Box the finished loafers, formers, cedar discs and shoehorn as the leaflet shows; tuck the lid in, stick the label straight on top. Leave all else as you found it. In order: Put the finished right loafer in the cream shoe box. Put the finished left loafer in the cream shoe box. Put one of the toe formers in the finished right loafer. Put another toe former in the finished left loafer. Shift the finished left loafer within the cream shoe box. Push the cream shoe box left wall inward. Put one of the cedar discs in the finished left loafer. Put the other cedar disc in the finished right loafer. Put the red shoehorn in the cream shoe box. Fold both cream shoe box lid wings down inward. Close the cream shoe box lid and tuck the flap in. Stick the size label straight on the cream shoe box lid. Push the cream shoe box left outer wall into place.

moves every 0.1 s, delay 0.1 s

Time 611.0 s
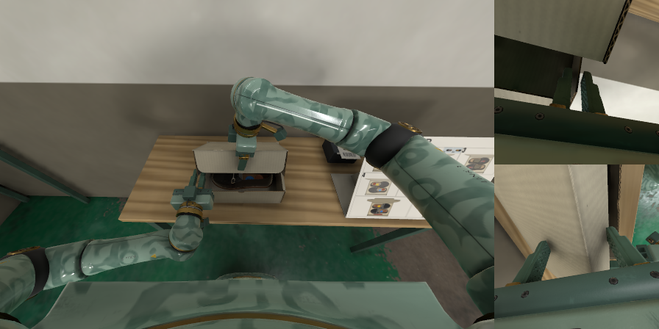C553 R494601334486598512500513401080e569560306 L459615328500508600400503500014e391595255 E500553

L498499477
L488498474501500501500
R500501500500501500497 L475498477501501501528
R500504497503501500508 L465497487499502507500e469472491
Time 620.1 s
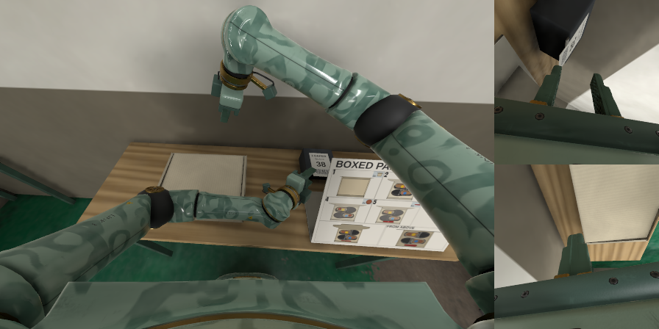C553 R482577348471594517497517401000e559548309 L555623328570524567502405532042e444592287 E500553

L505511505
hold
hold
hold
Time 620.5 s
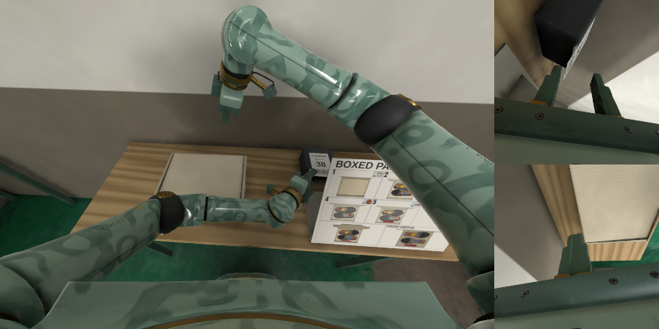C553 R482577348471594517497517401000e559548309 L558627330569523568502405531042e450593285 E500553

hold
hold
L505503505
L511506509
L512506510
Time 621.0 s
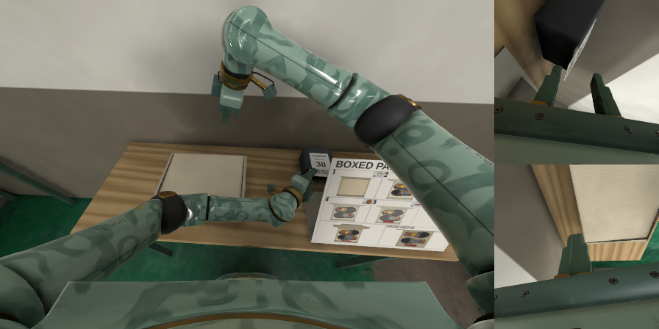C553 R482577348471594517497517401000e559548309 L559628332569524568502405531042e452593285 E500553

L509505509
L507503507
L506502506
L504501503
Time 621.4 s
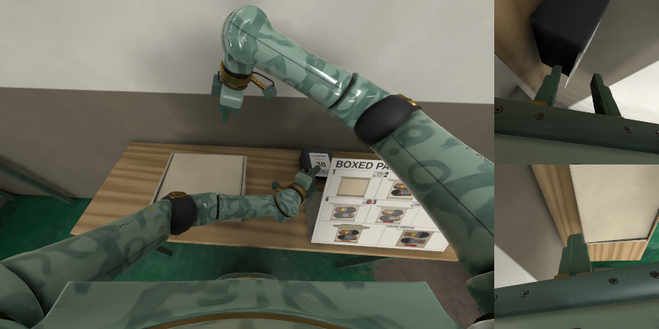C553 R482577348471594517497517401000e559548309 L563630335569523568502405531042e458592284 E500553

hold
hold
L500499500500500500460
L500499500500500500460
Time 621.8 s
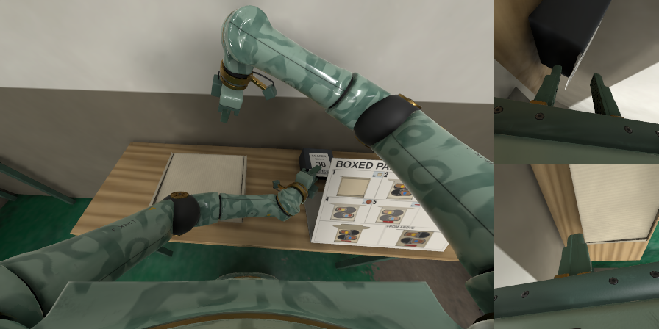C553 R482577348471594517497517401000e559548309 L564630336569524568502405531042e460591284 E500553

L500499500500500500466
hold
hold
hold
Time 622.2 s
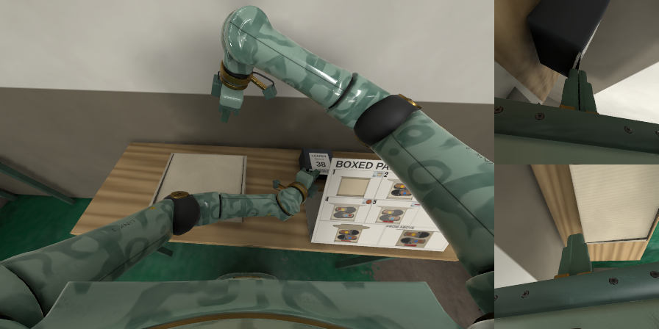C553 R482577348471594517497517401000e559548309 L564630336569523568502405531000e460591284 E500553

L499489498
L497477497
L493470497
L488469498e481490515
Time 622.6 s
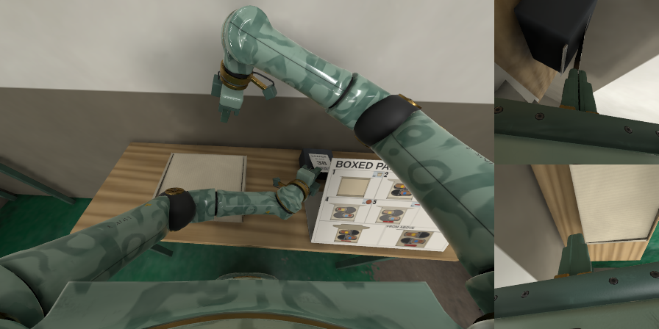C553 R482577348471594517497517401000e559548309 L563623335569524568502405531000e457590286 E500553

L477468497e470490516
L465469496e459492513
L456473494499499499500e453494509
L452479492498499499500e450494505
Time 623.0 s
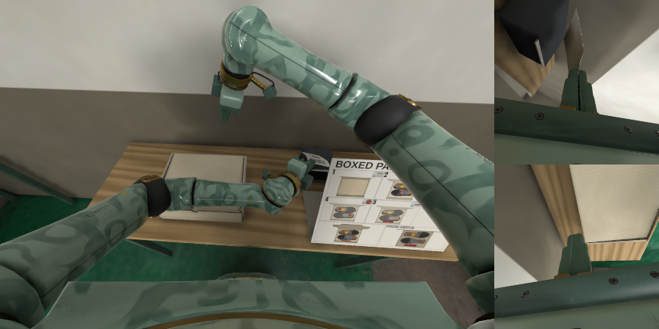C553 R482577348471594517497517401000e559548309 L551610334569524568502405531000e443587292 E500553

L450486489498500500500e449494500
L449489488497500500500e448493495
L448492487496499500500e449492491
L448494486496499500500e449490488
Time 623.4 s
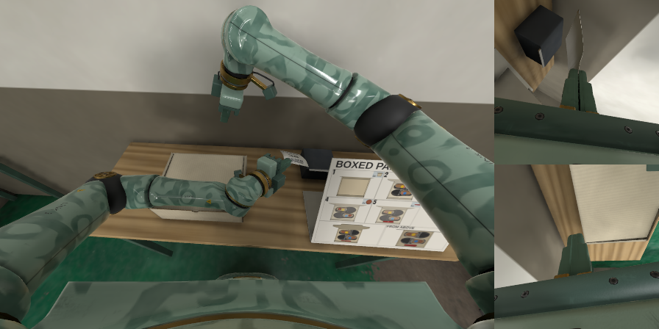C553 R482577348471594517497517401000e559548309 L528604329569528567502407536000e421584292 E500553

L448494486496499500500e449487485
L448494487496499500500e450483481
L447495488496499500500e449479477
L447496490496500500500
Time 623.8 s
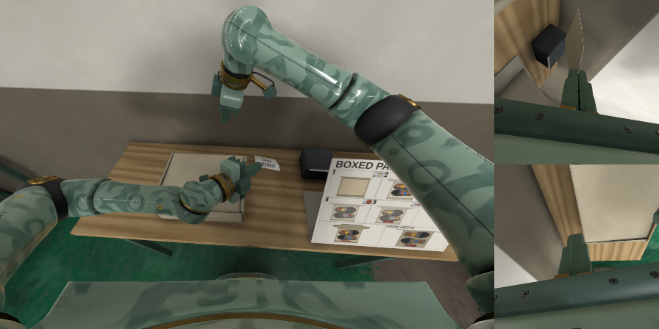C553 R482577348471594517497517401000e559548309 L505601323567532566502409542000e398578286 E500553

L447498493495500500500
L447499495494500500500
L446500498494500500500
L445501501494500501500
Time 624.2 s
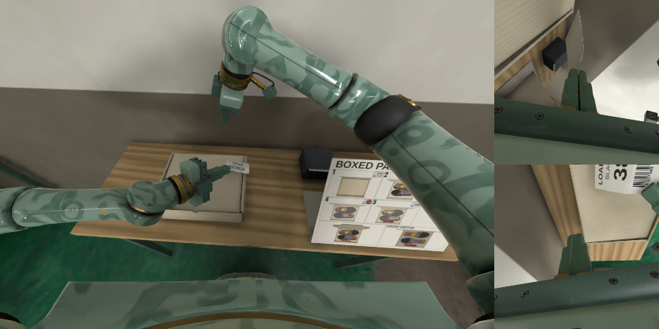C553 R482577348471594517497517401000e559548309 L481601320567538564502413549000e377566272 E500553

L447502503494500501500
L449503504494500500500
L459502503495500500500
L471501502496500500500
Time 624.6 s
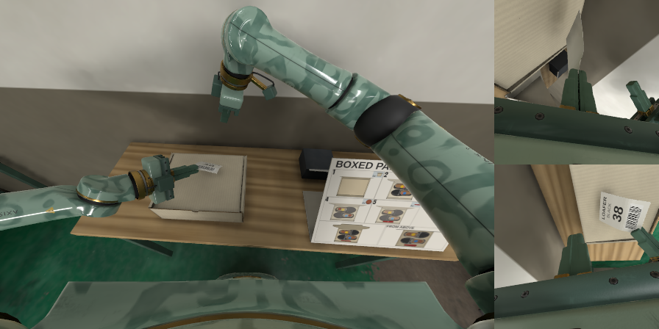C553 R482577348471594517497517401000e559548309 L458602321567544560502418557000e364552255 E500553

L486501501
L496501501
L500500500
hold
